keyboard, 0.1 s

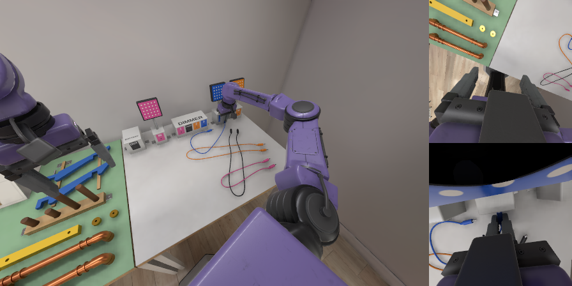R 54 511 690, -12 97 22, 88 0 47, 11. L -281 263 167, 0 100 0, 74 0 67, 94. Base. Head -42 46. Camera 1381, 0 71 70, 100 0 0

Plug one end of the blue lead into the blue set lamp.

R> a1 w2 x11
